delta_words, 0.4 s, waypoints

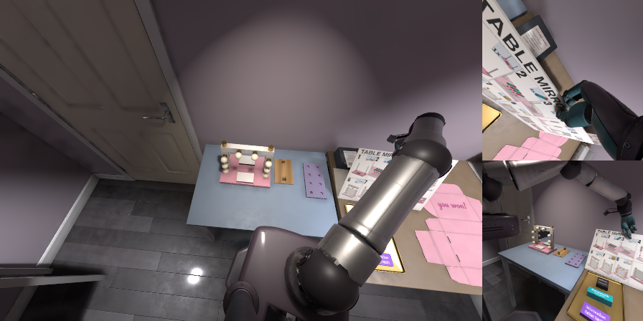R 753 683 435, 39 77 -51, 14 50 86, 0, tips 15 41 124, 25 53 125, 6 53 125, -10 41 57, -21 41 52. Base. Camera 946, 0 85 53, 100 0 0

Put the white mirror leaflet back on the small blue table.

R left 1 up 10 near 6 tipaway 0 open 1t505534482i495486494m499484490r500500500l500501498 B500500500
